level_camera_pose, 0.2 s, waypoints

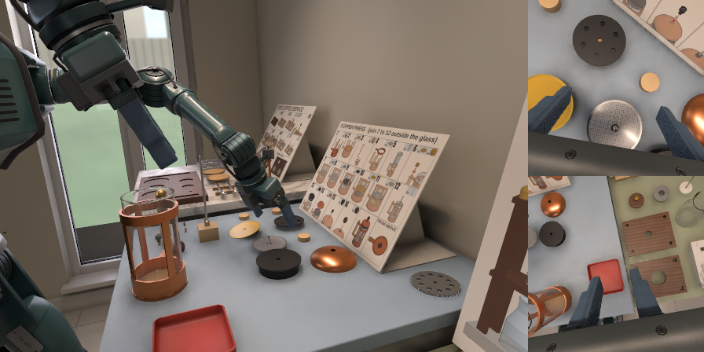R -116 58 371, 42 90 13, 30 0 -96, 34. L 7 302 788, 33 88 33, 69 1 -72, 106. Base. Camera 367, -1 24 97, 100 6 0
R471515343542590513530500404034 L502576447533588533569501428106 B500500500

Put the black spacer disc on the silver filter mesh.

L506575456540589521547500412106
